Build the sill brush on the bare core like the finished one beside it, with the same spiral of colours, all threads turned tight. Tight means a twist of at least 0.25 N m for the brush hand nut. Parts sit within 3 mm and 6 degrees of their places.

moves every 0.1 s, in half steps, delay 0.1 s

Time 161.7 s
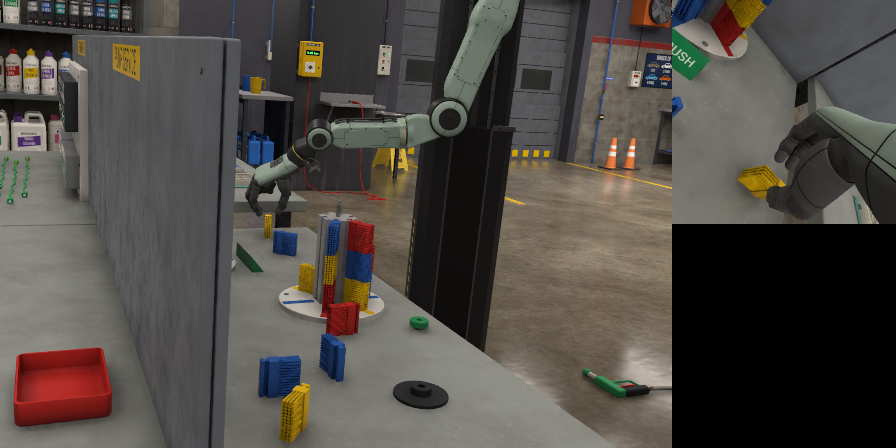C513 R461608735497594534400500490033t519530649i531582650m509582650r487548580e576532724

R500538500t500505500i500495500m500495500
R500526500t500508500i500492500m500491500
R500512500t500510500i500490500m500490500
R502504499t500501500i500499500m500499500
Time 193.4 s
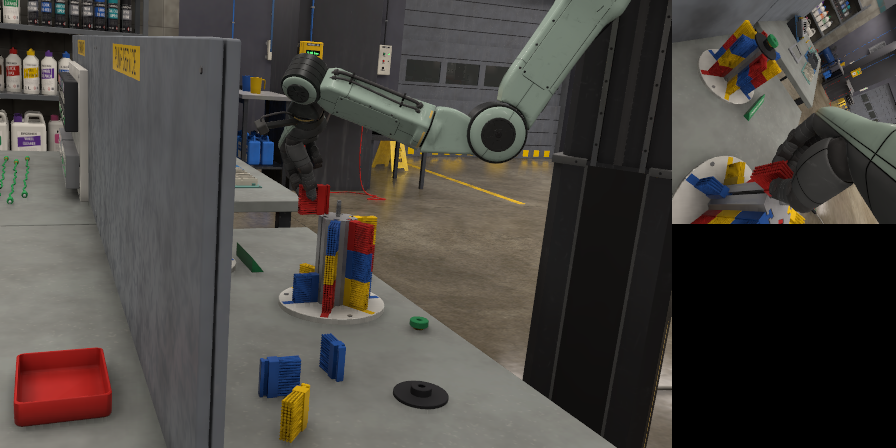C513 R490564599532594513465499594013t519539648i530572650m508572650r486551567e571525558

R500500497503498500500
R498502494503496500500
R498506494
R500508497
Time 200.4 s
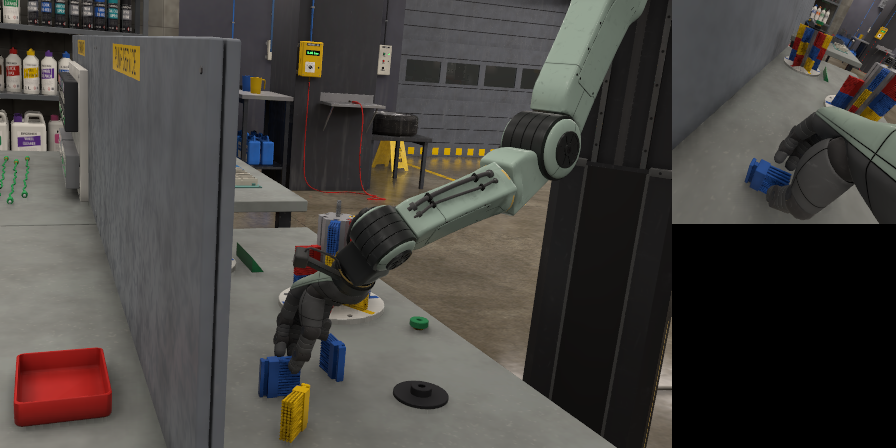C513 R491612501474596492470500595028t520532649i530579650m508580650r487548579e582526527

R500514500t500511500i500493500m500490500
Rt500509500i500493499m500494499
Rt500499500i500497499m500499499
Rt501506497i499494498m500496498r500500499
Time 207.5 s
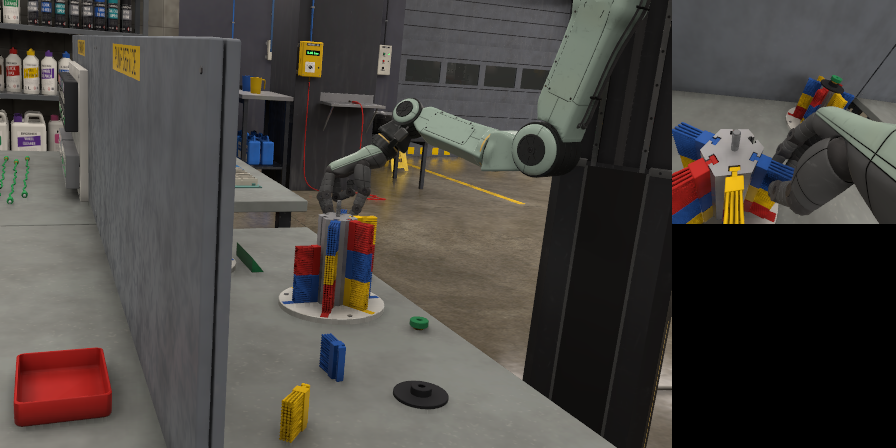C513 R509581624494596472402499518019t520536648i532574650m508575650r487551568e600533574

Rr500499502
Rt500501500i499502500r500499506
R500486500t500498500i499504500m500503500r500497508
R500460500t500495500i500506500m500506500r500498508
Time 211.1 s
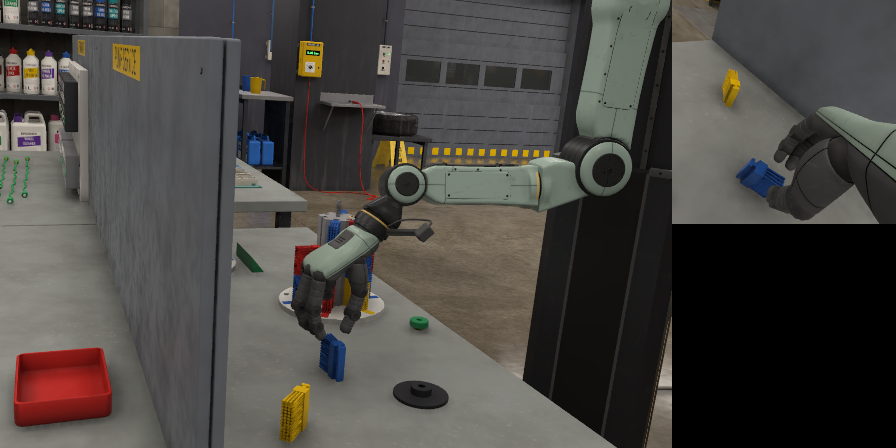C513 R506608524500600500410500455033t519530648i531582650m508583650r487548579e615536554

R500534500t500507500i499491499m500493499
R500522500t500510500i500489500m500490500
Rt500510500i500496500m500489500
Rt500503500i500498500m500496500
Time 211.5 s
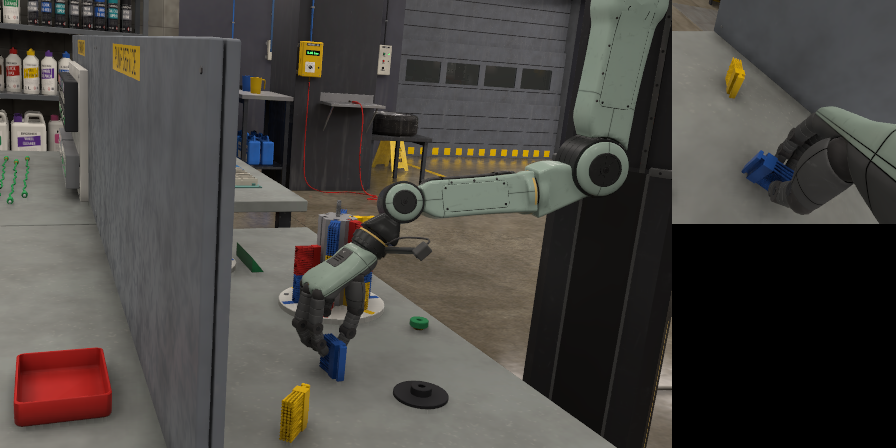C513 R506614524500600500410500456016t519538649i531573650m508573650r487548579e614536554

Rt500502499i499497499m500500499
Rt501510496i499493498m500497497r500500498
Rt502517494i499490497m499493496r500500496
Rt502518494i499490497m499492497
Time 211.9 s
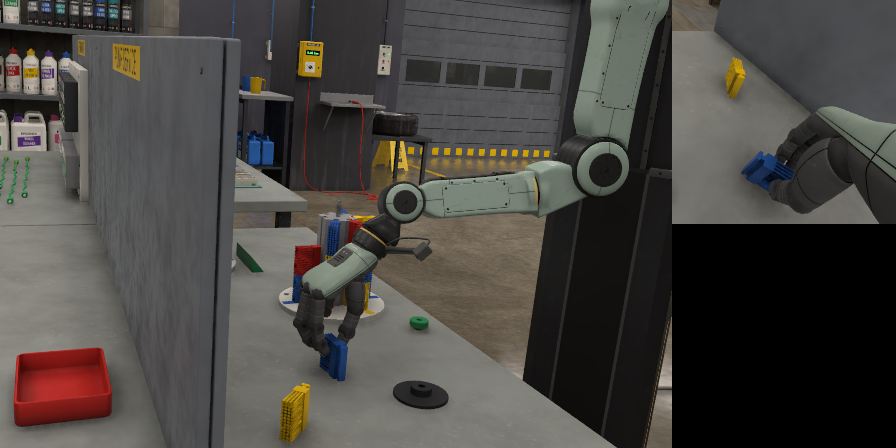C513 R506614524500600500410500456014t519539648i531572650m508573649r487549577e614536554

R498488504r500500497
R496464511m500492497r500500497
R488446533500498500500r500500497
R477440560500494500500r500501497
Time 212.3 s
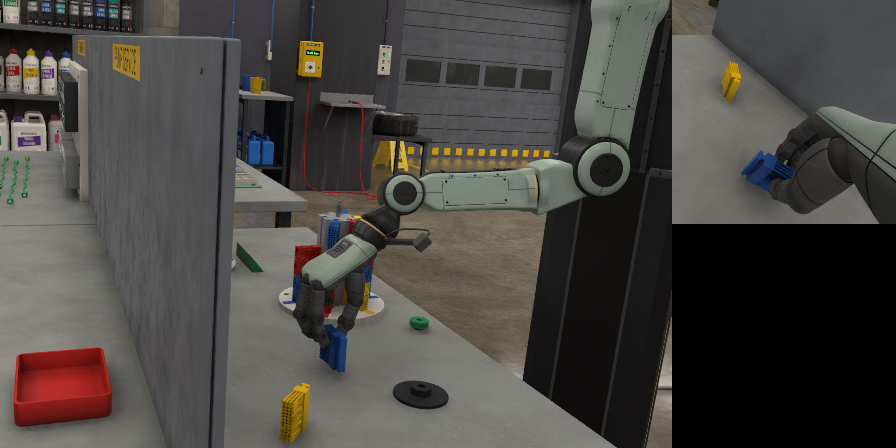C513 R505609526500600500411500455014t519539648i531571650m508573649r487549574e614536554

R469440579500490500500r500501497
R467444586500488497500
R464446589500488497500r500501497
R465448590502488499500
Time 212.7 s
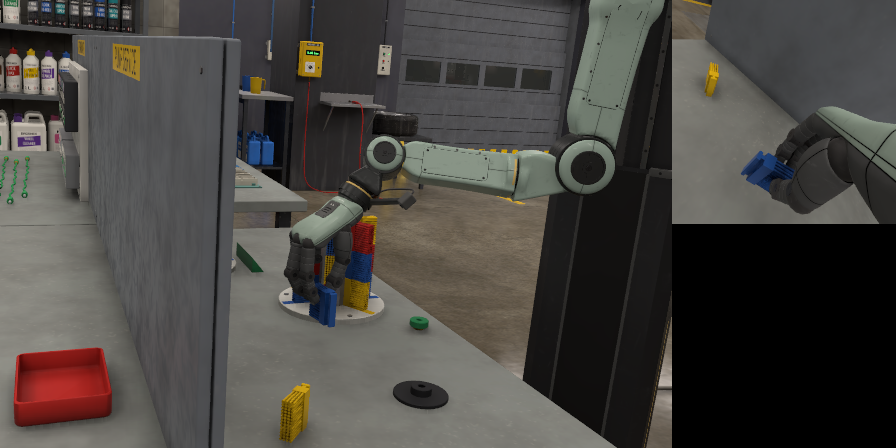C513 R498595546500600499415500448014t519539648i531571650m508573649r487550570e606535556

R465450590502486499500
R465450590502486499500r500502499
R465450593502488499500
R466452592502488499500
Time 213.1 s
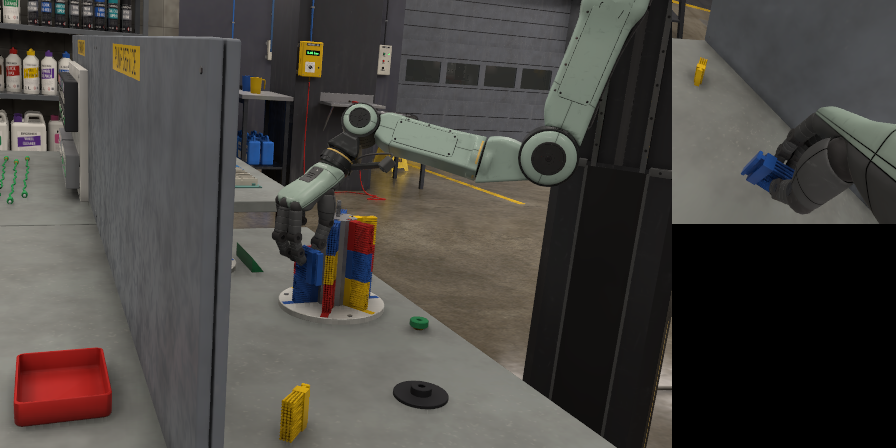C513 R490584566500600500421500439014t519539648i531571650m508573649r487552568e593533562

R469452592502488499500
R472450592502488499500
R477450593500486500500
R482450595500486500500
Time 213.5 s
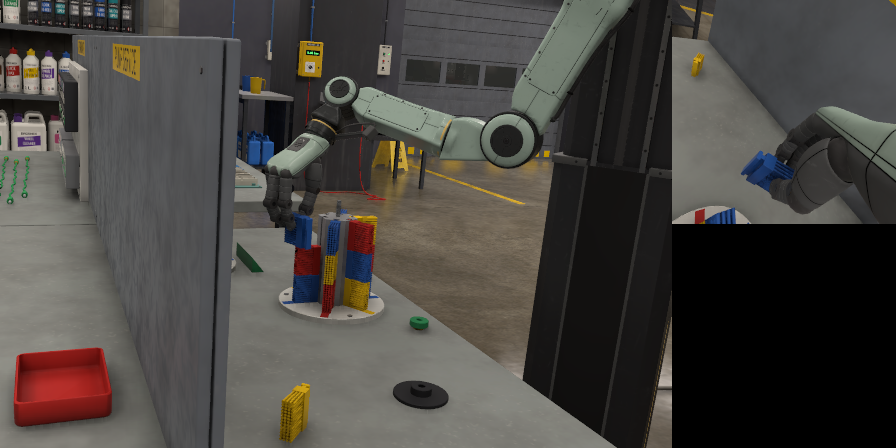C513 R484573587500600500427500431014t519539648i531571650m508573649r487552568e579527573

R492450594502488499500
R504452594502488499500
R524460586502488499500
R546472576502490499500
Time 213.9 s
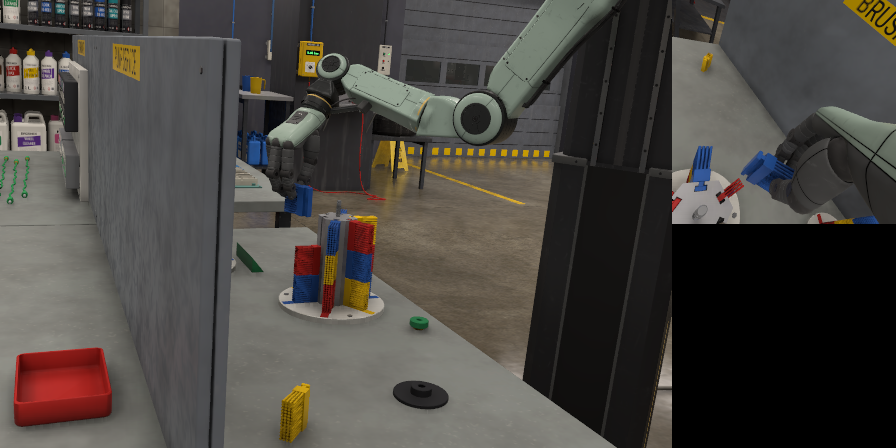C513 R485563607500600500434501425014t519539648i531571650m508573649r487552568e571520586

R550494555
R534516532500498500500
R516522513
hold
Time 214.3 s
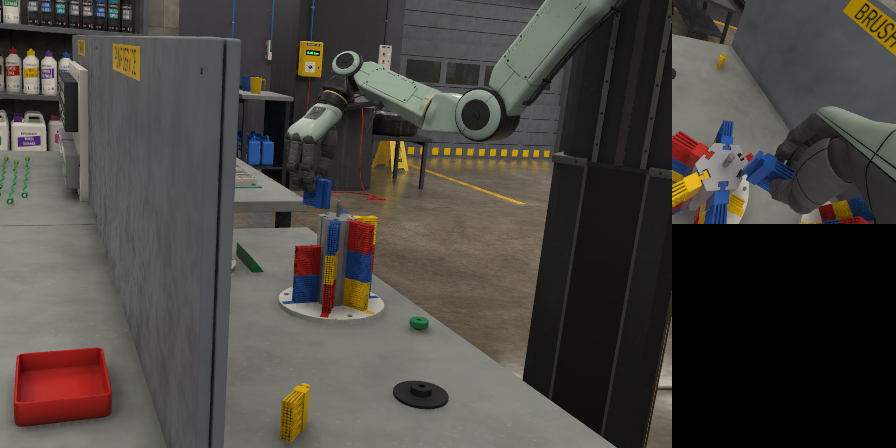C513 R493564616500600500436500423014t519539648i531571650m508573649r487552568e574520589

R499504498
hold
hold
R501500502497502500500
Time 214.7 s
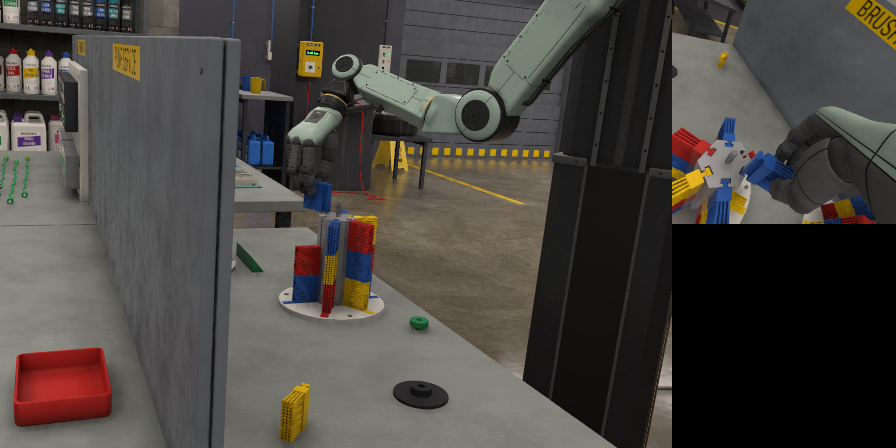C513 R493565616500600500436501423014t519539648i531571650m508573649r487552568e574520589

R503500503493504501500
R501502504
R501506502
R500508500
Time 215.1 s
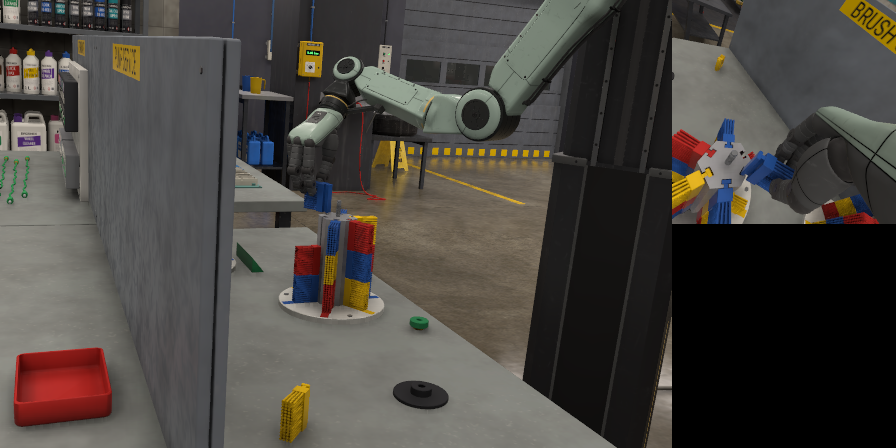C513 R493565616500600497435498424014t519539648i531571650m508573649r487552568e574520590

R500508500
R500508500
R500508500i498489496
R500506500
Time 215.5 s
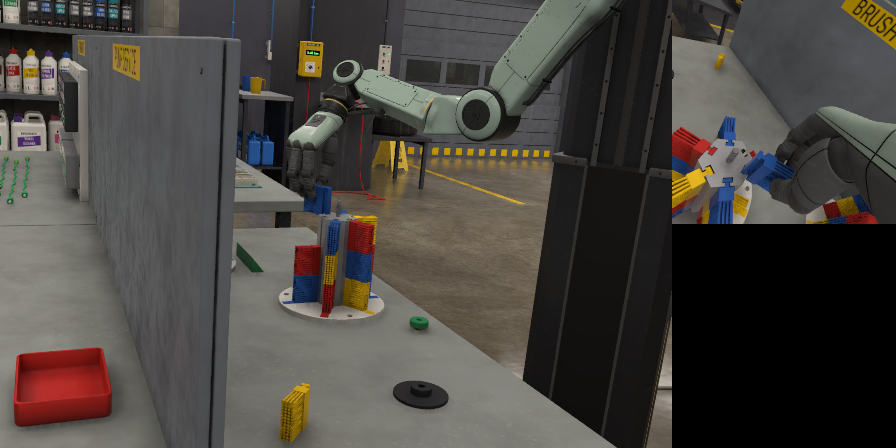C513 R493567616500600497435498424014t520539648i531571650m508573649r487552568e574520590

hold
hold
hold
R502510499
R502520499
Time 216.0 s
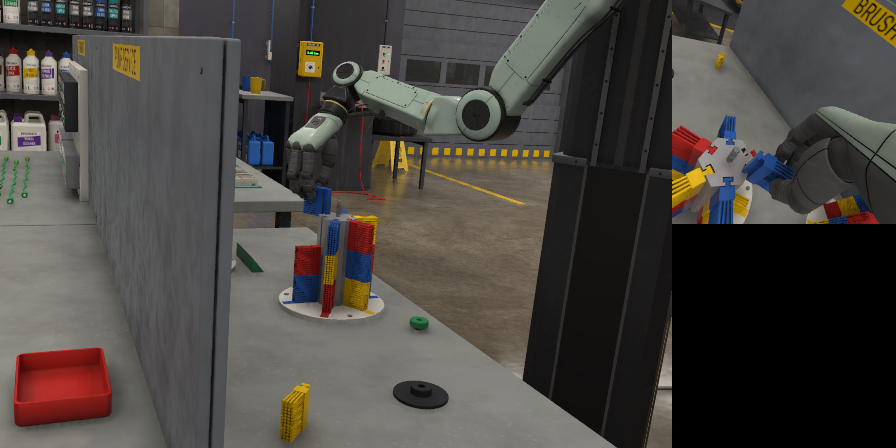C513 R493568616500600497435498424014t519539648i531571650m508573649r487552568e574520590

R500528500
R500534500
R502556499
R502578499
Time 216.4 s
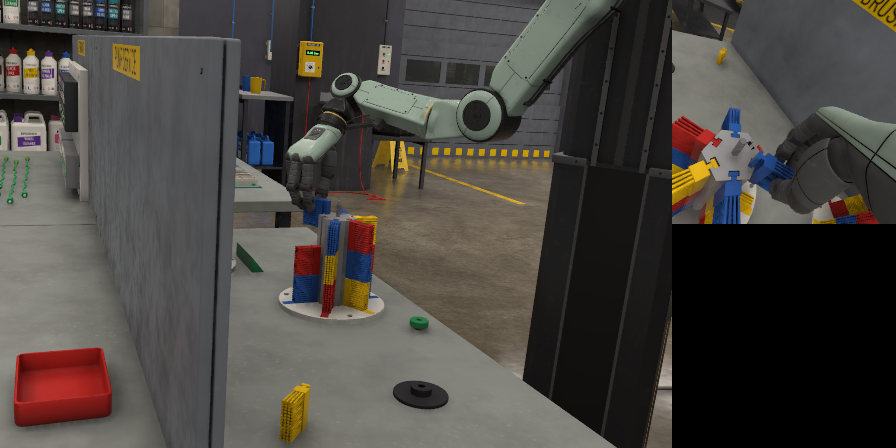C513 R493575616500600497435498424014t519539648i531571650m508573649r487552568e575520589

R500580500
R501568502
R501550502
R500536500
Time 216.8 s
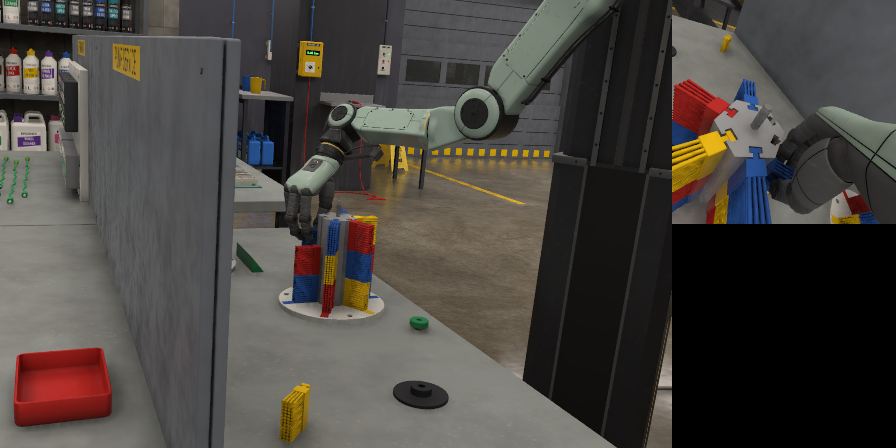C513 R493593616501600497435498424014t519539648i531571650m508573649r487552568e573519590

R502522499
R502512499
hold
hold
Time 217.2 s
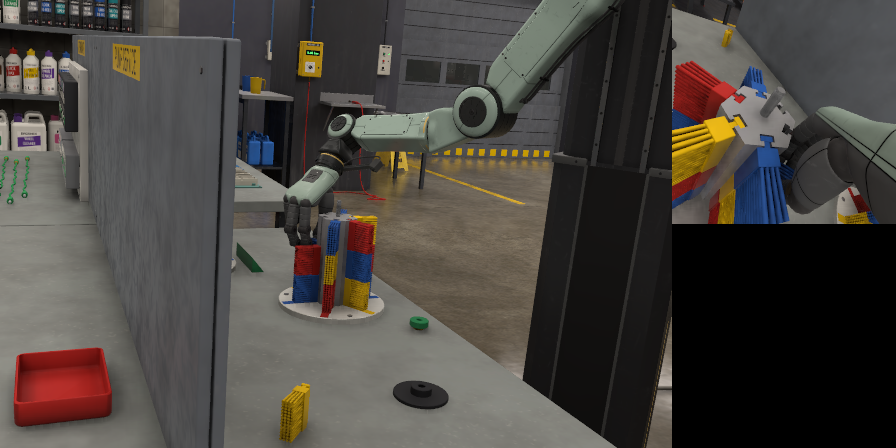C513 R493596616500600497435498424014t519539648i531571650m508573649r487552568e573519591

hold
Rt501509498i499495499m500496499
Rt501500500i500500501m500499500
Rt500499500i500501500m500501500
hold
Rt500500499i500501499m500501500
Rt500499500m500501500
Rt500499500i500501500m500502500
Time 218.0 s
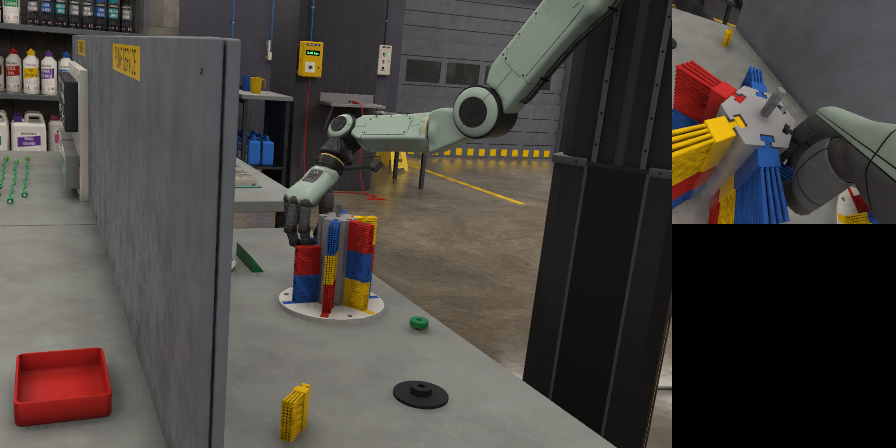C513 R493596616500600497435498424018t520536648i531573650m509575650r487552568e573519591

Ri500501500
R500486500t500497500i500503500m500503500
R500460500t500494500i500508500m500506500r500498505
R487444484500502500500r500497508
R465446456500506500500r500497508
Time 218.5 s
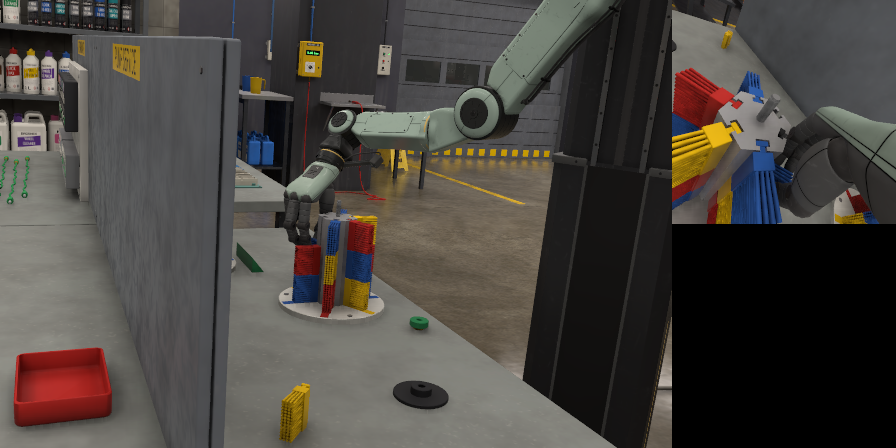C513 R493590616500600498435498424028t519532648i531579650m509580649r487551570e574520589

R449464428500512500500i499502500r500499506
R447484412500518500500r500499504
R458496400500524500500
R476498394498526501500m500501500r500500502
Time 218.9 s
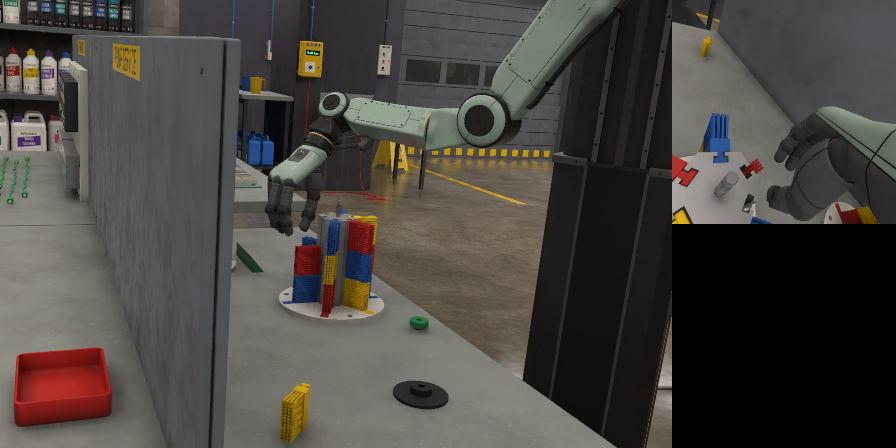C513 R483584602500600498428499430032t519530648i531582650m509582650r487549578e574522582

R491498391498528501500
R500498392501528502500
R503500389501528502500
R506500390500528500500
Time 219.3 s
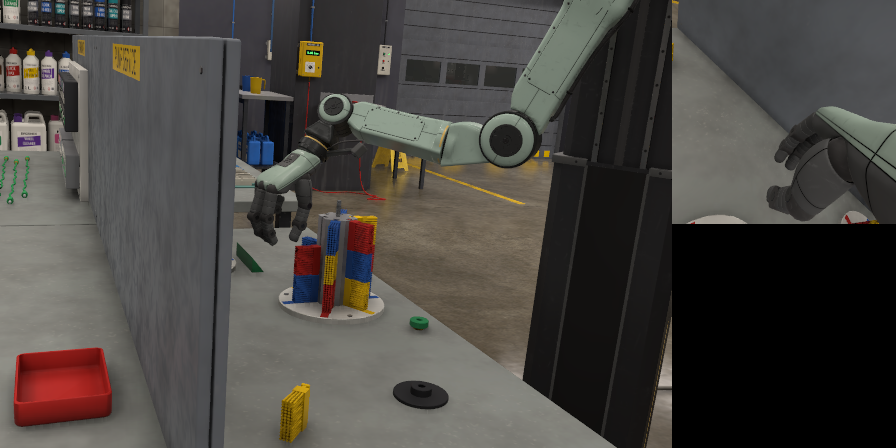C513 R480583575500600499414499449033t519530648i530582650m509582650r487549580e586531565

R507500391498526501500
R510498392498526501500
R513498392500528500500
R513498392500528500500
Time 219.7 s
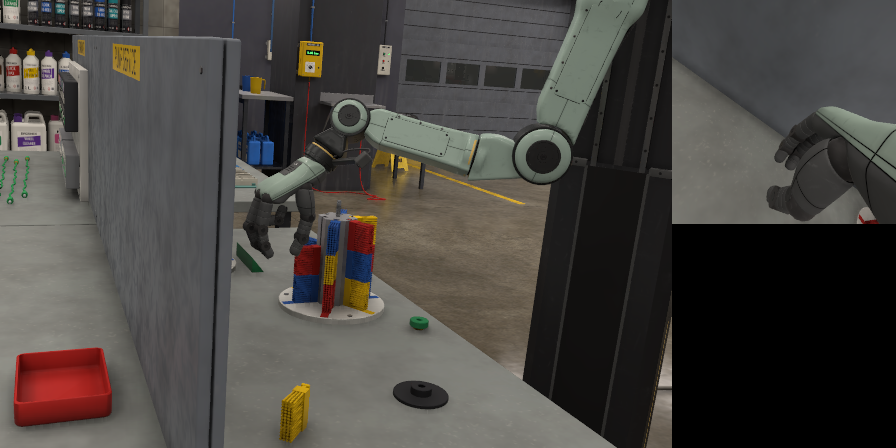C513 R482583551500600499405499468033t519530648i530582650m509583650r487549580e596534556

R514500391500528500500
R514500391500528500500
R514500391498528501500
R514500391498528501500
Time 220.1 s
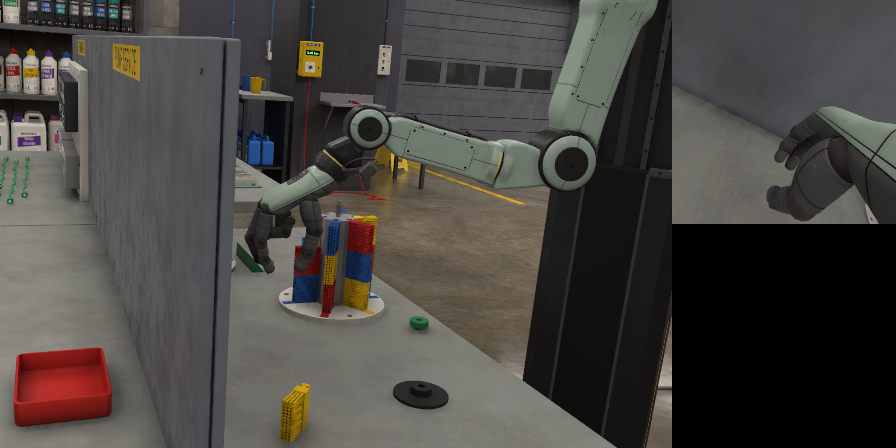C513 R485583527499600500401499489033t519530648i530582650m509583650r487549580e600534550

R516502392499526498500
R516506392499526498500
R516510392499528498500
R514512393499528498500
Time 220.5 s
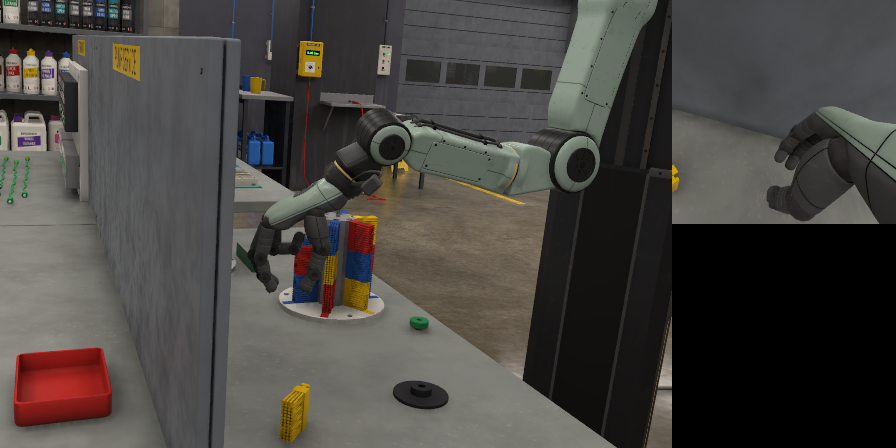C513 R489584503499600500401499510033t519530648i530582650m509583650r487549580e595533542

R514518393499528498500
R515526395500526500500
R513538405500522500500
R511550419499518498500
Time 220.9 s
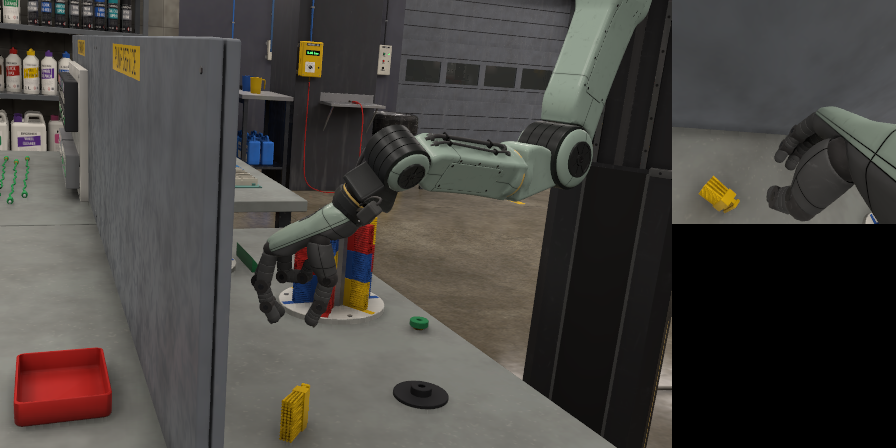C513 R492588483500600500404500528033t519530648i530582650m509583650r487549580e589530532

R507554442499510498500
R504550471497504500500
R502536490
hold
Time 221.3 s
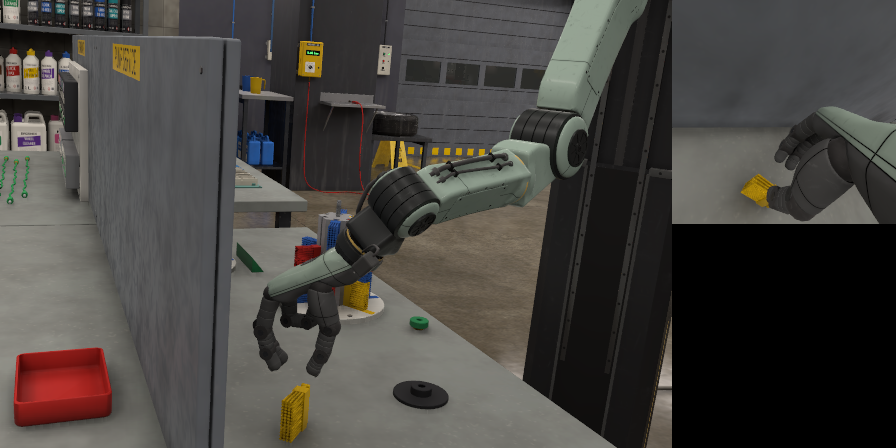C513 R494600469500600500407500537033t519530648i530582650m509583650r487549580e583524521

R500500500500500500500
hold
R500500500
R498510501
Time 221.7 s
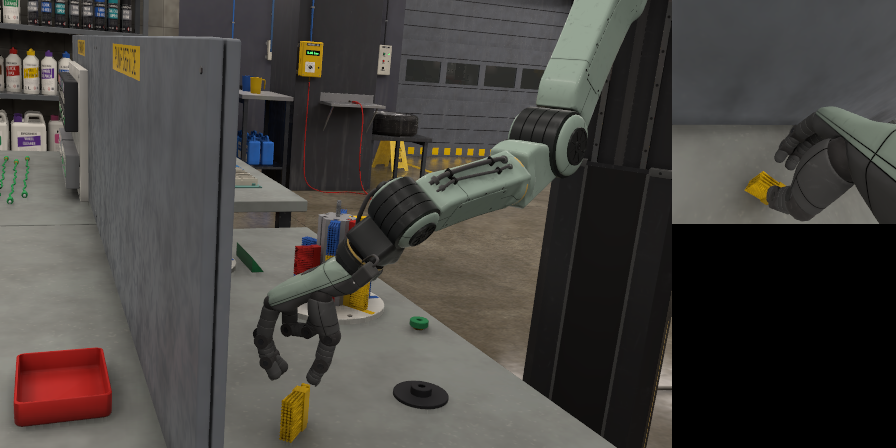C513 R494601469500600500407500537033t519530648i530582650m509583650r487549580e583524521

R497526503
R498538501
R500544500
R500542500t500502500i500496500m500497500
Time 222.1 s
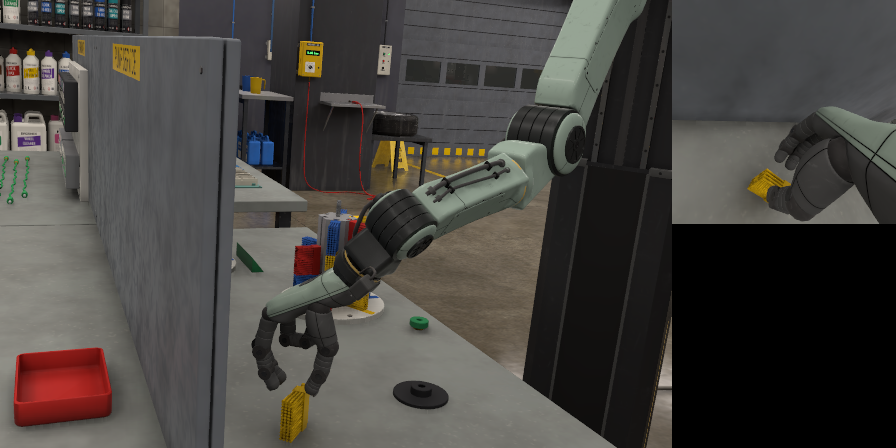C513 R493607469501600500407500537033t519530648i530582650m509583650r487549580e581523519

R500534500t500505500i500493500m500493500
R500520500t500509500i500490500m500491500
R501508502t500510501i500490500m500490500
Rt500509501i500494500m500495500
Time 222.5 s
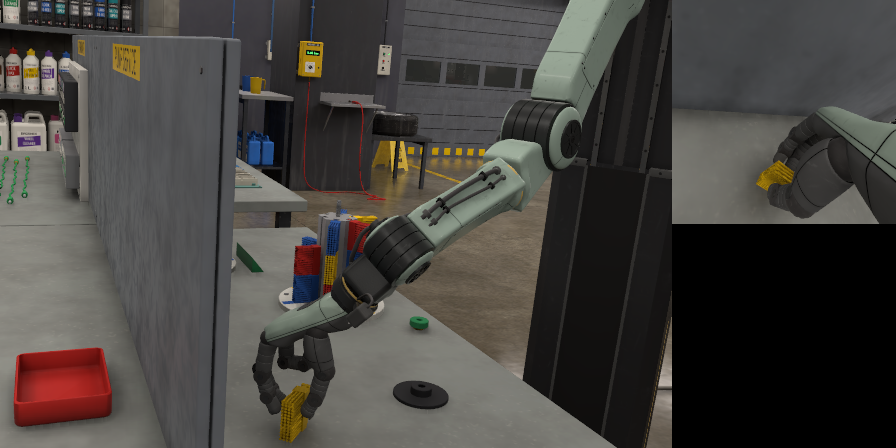C513 R493614469500600500407500537018t519537648i530574650m509575650r487549580e579521517

Rt500499500i500498500m499500500
Rt501506497i499496498m499497498r500500498
R500502500t501513495i499492497m499493497r500500496
Rt502519493i499491496m500492496
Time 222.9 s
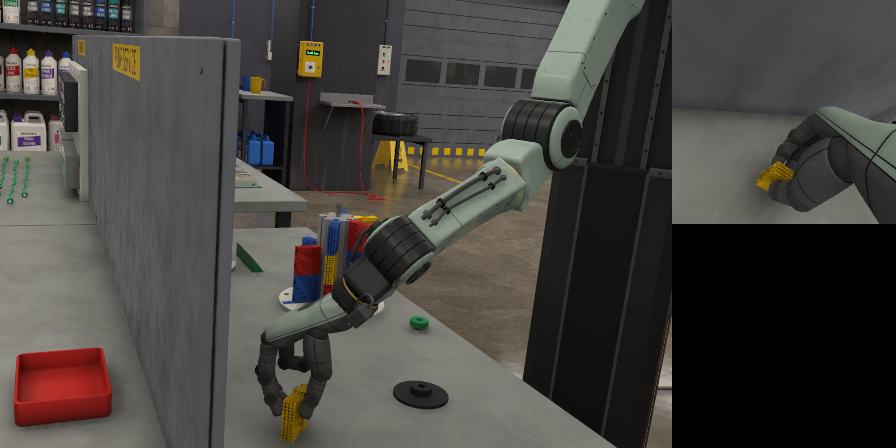C513 R494614469500600500407500537015t519537649i531571650m508573650r487549579e579521517

R498488504t502518494r500500496
R500468513t502518495i498490497m500491497r500500497
R501454533500502500500t502518495m499491497r500500497
R500450557500506500500r500501497
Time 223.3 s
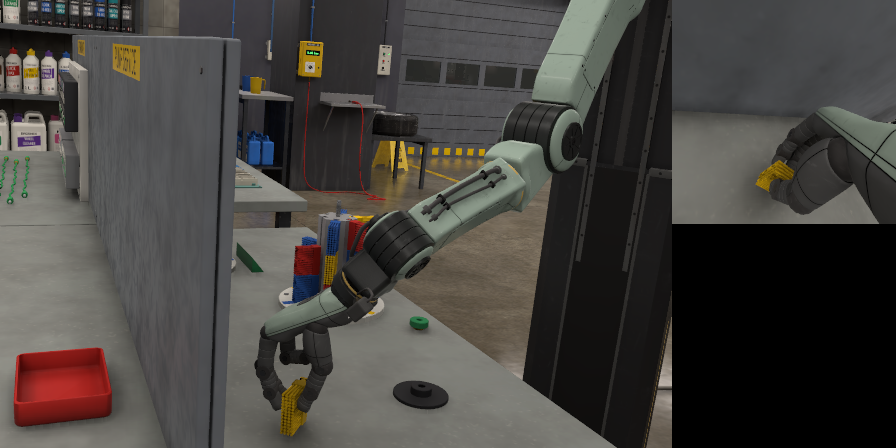C513 R493609471500600500407500537014t519539648i531571650m509572650r487549574e583525522

R499452575500510500500
R498454587500514500500t502518494r500501497
R499454591500518500500
R497456592500520500500r500501497
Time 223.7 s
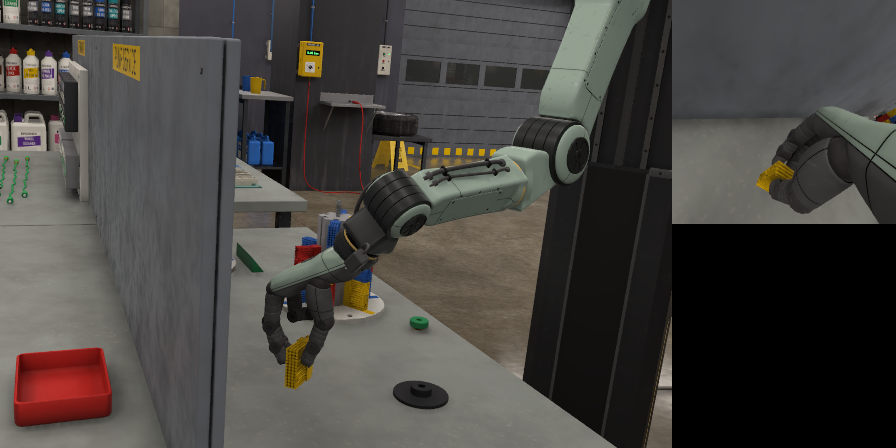C513 R493599488500600499411500545014t519539648i531571650m508572650r487550570e590530533

R497456595503520500500
R498456597503520500500
R498458597502522499500r500501499
R498458597502522499500
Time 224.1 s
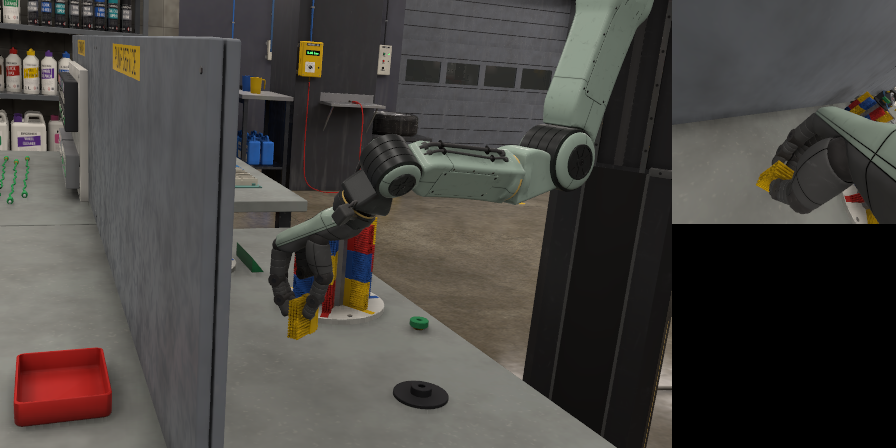C513 R493590506499600499417500556013t519539648i531571650m508572650r487551568e593532539

R497458595503520500500
R497460595503520500500
R498460597503520500500
R498458597503520500500
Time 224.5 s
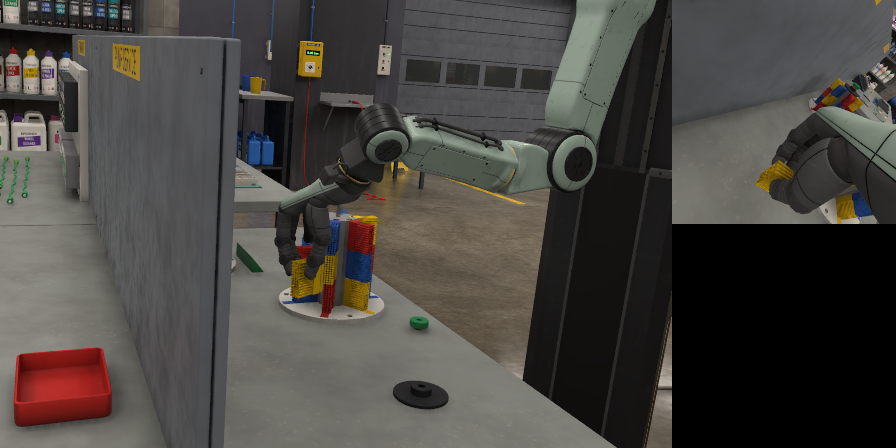C513 R492581527500600499427500569013t519539648i531571650m508572650r487552567e596533545

R498460597502520499500
R497460598502520499500
R497462598503520500500
R498462597503520500500
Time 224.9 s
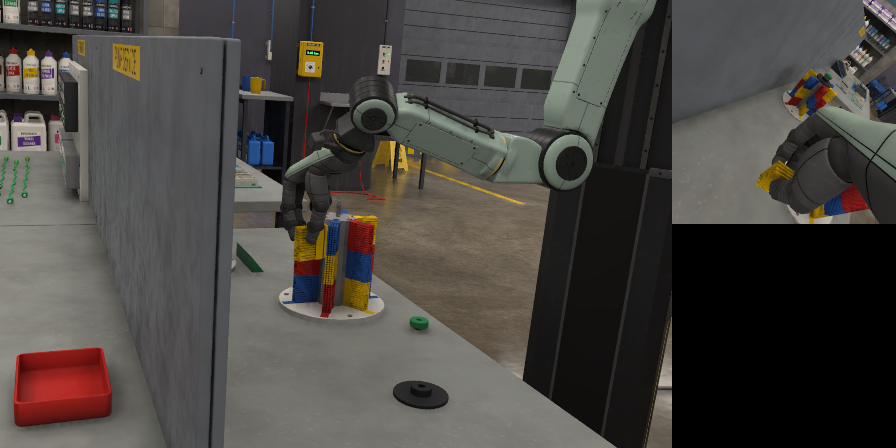C513 R492571552500600500440500580013t519539648i531571650m508572650r487552567e595534550

R498464597503522500500
R497466598503522500500
R495468599502520499500
R497472601502518499500
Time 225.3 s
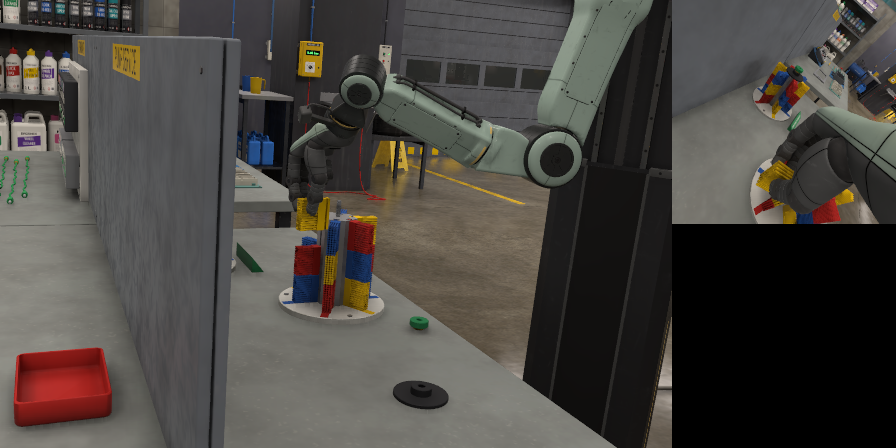C513 R491563573500600500453500588013t519539648i531571650m508572650r487552567e590533553

R498480599503518500500
R499494594503514500500
R499508578503510500500
R499522547
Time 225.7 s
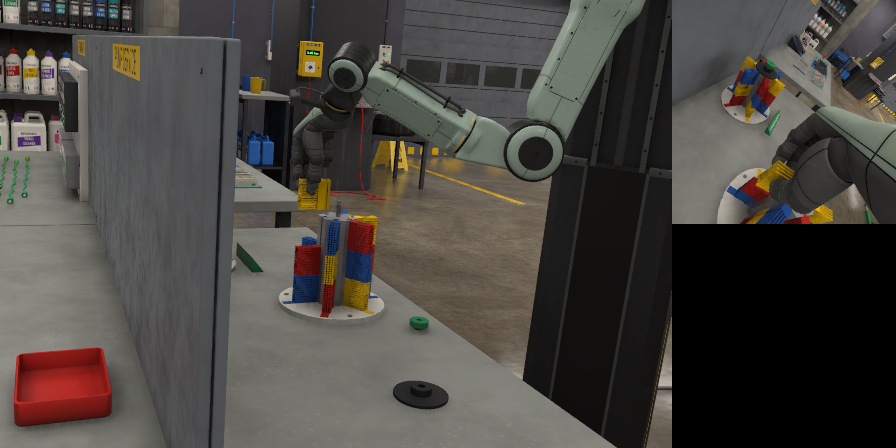C513 R491560594500600501464500593013t519539648i531571650m508572650r487552567e586531558

R499528521
R499520506
R500506500500500500500
hold
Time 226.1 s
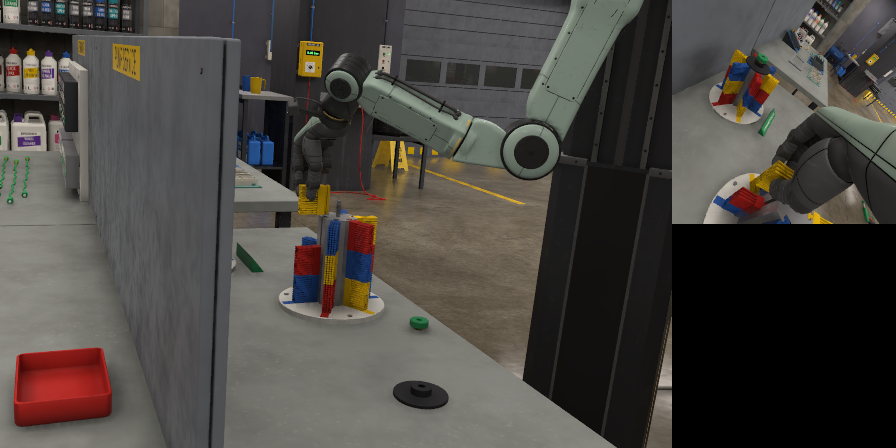C513 R491565599500600501465499594013t519539648i531571650m508572650r487552567e587531559

hold
R497500497506500501500
R497500493507500499500
R498502494506500498500
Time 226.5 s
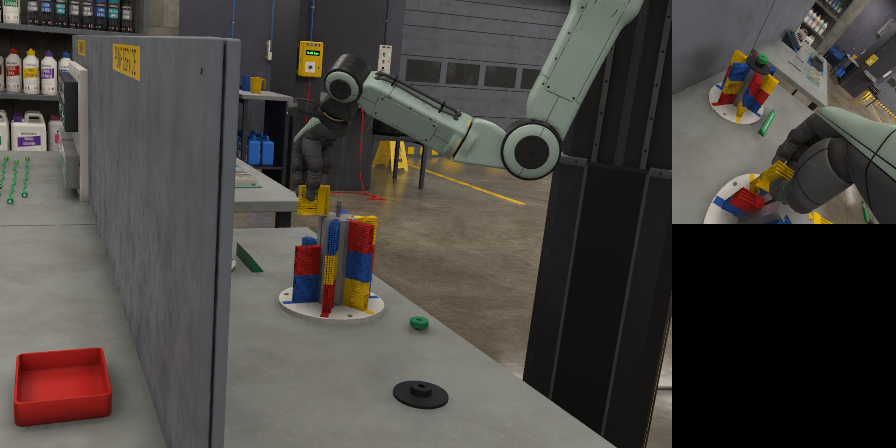C513 R490565599500600503465497594013t519539648i531571650m508572650r487552567e587532558

R499506498
R501508502
R501508502
R500508500
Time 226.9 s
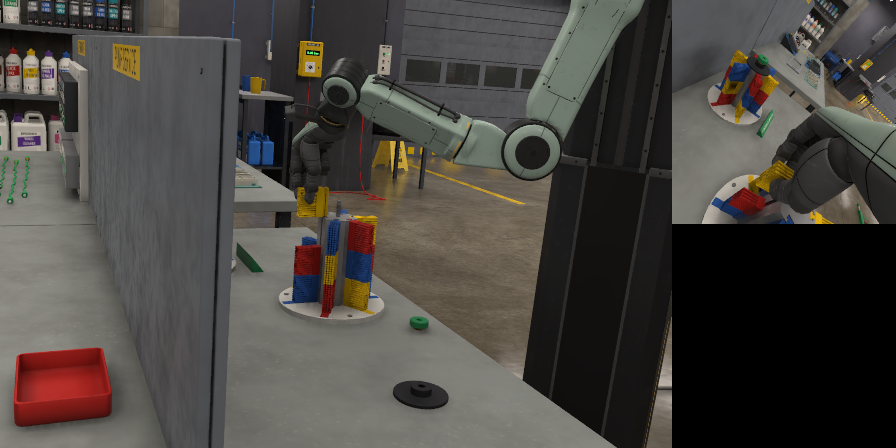C513 R490566599501600505465496594013t519539648i531571650m508572650r487552567e587532558

R502508499
hold
hold
hold
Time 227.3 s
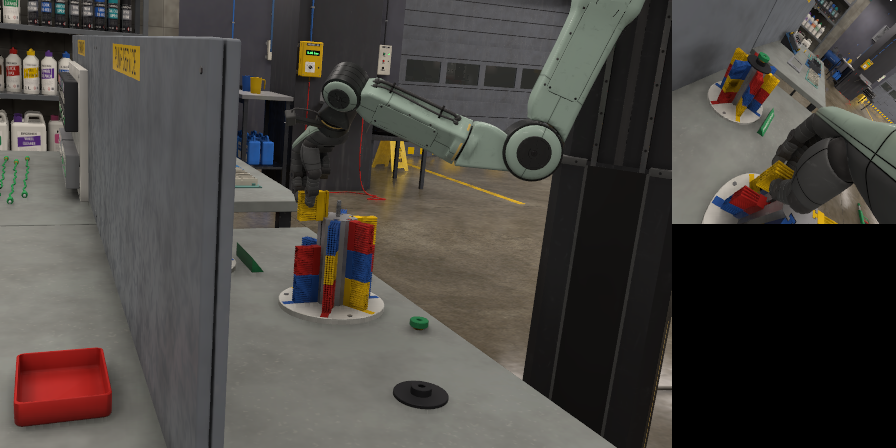C513 R490567599501600505465496594013t519539648i531571650m508572650r487552567e587532558

R500514500
R500528500
R500538500
R500542500
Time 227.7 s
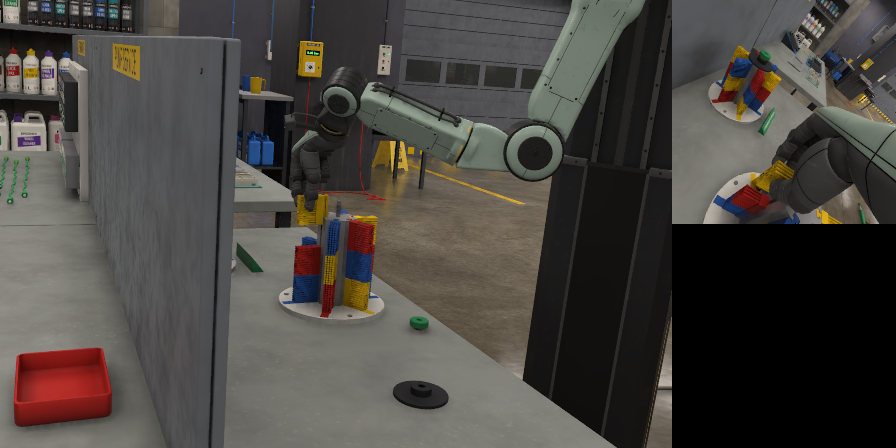C513 R490570599501600505465496594013t519539648i531571650m508572650r487552567e588532558

R502542499
R502536499
R500524500500500503500
R500512500
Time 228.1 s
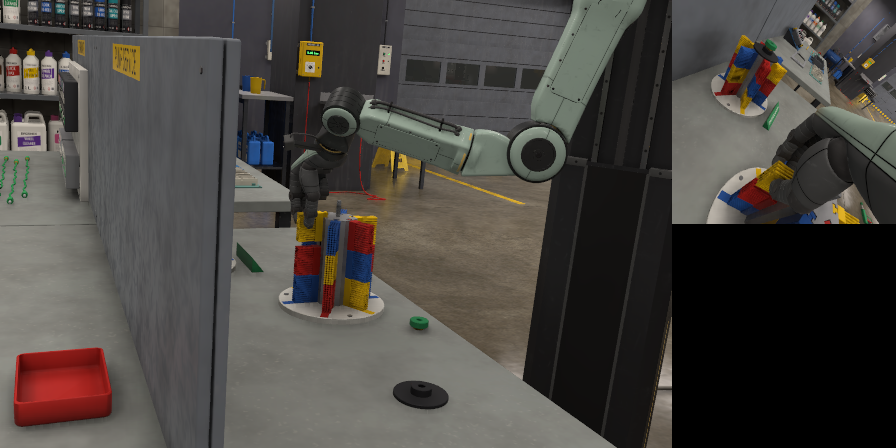C513 R490580599501600505465496594013t519539648i531571650m508572650r487552567e590532558

hold
hold
hold
Rt500509497i499495498m500495498
Rt501500500i500499500m500499500
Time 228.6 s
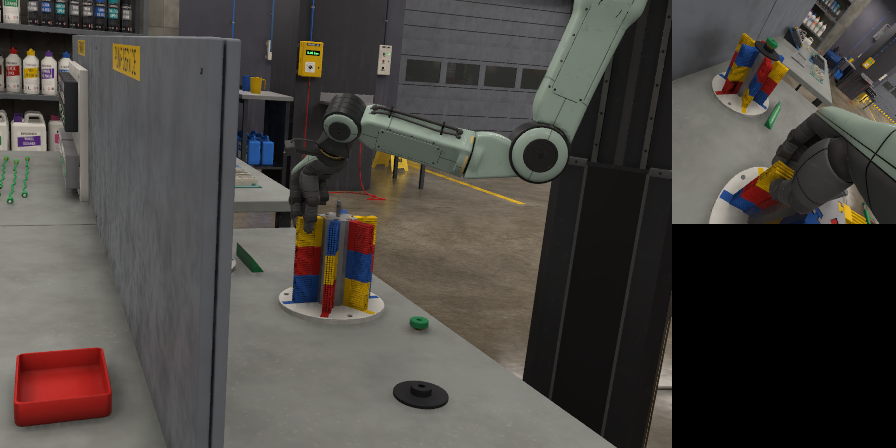C513 R490581599500600505465495594014t519539648i531571650m508572650r487552567e590532558

R500500500t500499500i500501500m500501500
hold
Ri500501500m500501500
Rt500499500i500502500m500501500
